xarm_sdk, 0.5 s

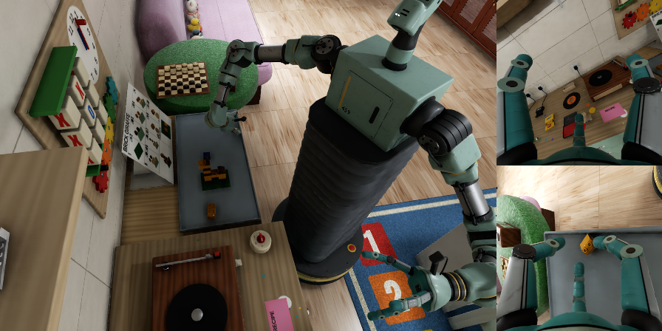R 229 -545 68, -59 -29 -75, 67 34 -66, 50, tips 0 -33 147, 28 16 147, -28 16 146. L 449 379 449, 84 -53 -7, -53 -85 3, 142, tips 0 82 147, 71 -41 147, -71 -41 147. Base. Camera 802 335 1138, -36 -47 -80, -82 57 3
right.set_servo_cartesian([228.9, -545.4, 68.2, -138.9, -0.2, 116.9])
right.set_gripper_position(298)
right.move_thumb(0.0, -33.0, 146.8)
right.move_index(28.5, 16.5, 146.8)
right.move_middle(-28.5, 16.3, 146.3)
left.set_servo_cartesian([448.8, 378.8, 449.3, 158.2, -85.6, -10.3])
left.set_gripper_position(850)
left.move_thumb(0.0, 82.0, 146.6)
left.move_index(71.1, -41.0, 146.5)
left.move_middle(-71.1, -41.0, 146.5)
base.move(0.0, 0.0, 0.0)

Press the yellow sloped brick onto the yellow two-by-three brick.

right.set_servo_cartesian([220.6, -550.2, 42.4, -138.7, 0.1, 116.8])
right.set_gripper_position(281)
right.move_thumb(0.0, -31.9, 146.8)
right.move_index(27.4, 15.4, 146.8)
right.move_middle(-27.5, 15.3, 146.3)
left.set_servo_cartesian([448.9, 378.7, 449.2, 159.3, -85.5, -11.4])
base.move(0.1, 0.1, 0.0)
